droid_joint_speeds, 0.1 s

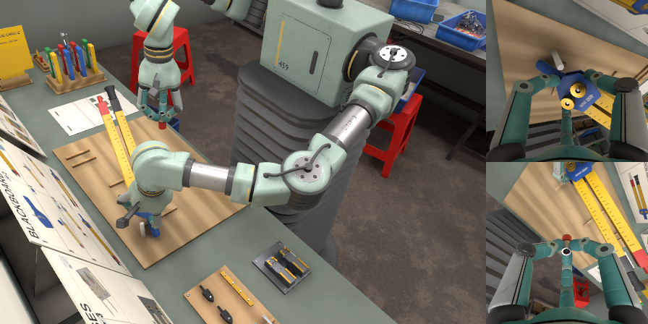R joints 110 27 -99 105 -106 104 -66, 463 -94 1047, 0 0 -100, 34 -94 0, 8, tips 0 -13 144, 11 6 143, -10 6 143. L joints 74 15 -77 67 -119 94 -20, 573 3 869, -9 -35 -93, 76 -62 16, 50, tips 0 39 146, 17 -11 145, -34 -21 146. Torso joints 363. Base. Camera 855 556 1586, -54 -51 -67, -74 66 10

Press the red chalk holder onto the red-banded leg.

[0.40, 0.14, -0.08, -0.32, 0.18, 0.34, -0.63, 1.00, 0.000, 0.000, 0.000, 0.000, 0.000, 0.000, 0.000, 0.000, 0.000, 0.00, 0.00, 0.00, 0.00, 0.00, 0.00, 0.00, 0.75, 0.000, 0.000, 0.000, 0.000, 0.000, 0.000, 0.000, 0.000, 0.000, 0.000, 0.000, 0.000, 0.00]
